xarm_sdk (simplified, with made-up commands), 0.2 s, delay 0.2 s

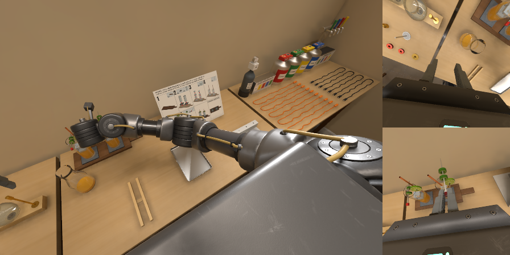R 660 103 254, 76 0 -65, 1 -100 0, 8. L 505 394 295, 0 0 -100, 26 -96 0, 42. Base. Head -30 51. Camera 116 -37 748, 54 -31 -78, -50 -87 0
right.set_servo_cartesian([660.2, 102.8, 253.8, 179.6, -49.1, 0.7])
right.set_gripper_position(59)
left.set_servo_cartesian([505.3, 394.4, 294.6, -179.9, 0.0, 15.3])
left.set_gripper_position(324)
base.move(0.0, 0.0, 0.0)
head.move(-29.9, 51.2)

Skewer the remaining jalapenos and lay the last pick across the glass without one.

right.set_servo_cartesian([676.0, 127.2, 263.5, 180.1, -49.2, 0.5])
right.set_gripper_position(0)
left.set_servo_cartesian([505.1, 394.2, 294.7, -179.9, 0.1, 15.3])
